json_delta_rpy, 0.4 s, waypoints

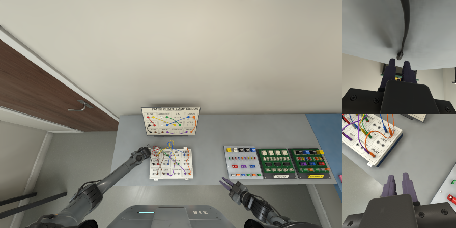R 84 -324 205, 45 46 -77, 71 -70 0, 17. L 194 317 37, -27 66 -70, -93 -37 0, 17. Base. Head 0 69. Camera 216 0 1015, 36 0 -93, 0 -100 0

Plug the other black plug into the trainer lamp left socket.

{"right": {"position": {"x": 0.0, "y": -0.1, "z": 0.1}}, "left": {"position": {"x": -4.2, "y": 10.4, "z": -18.5}, "rotation": {"roll": 3.2, "pitch": 1.0, "yaw": -0.1}}, "base": {"forward": -0.2, "left": -0.3, "turn_left": 0.0}}
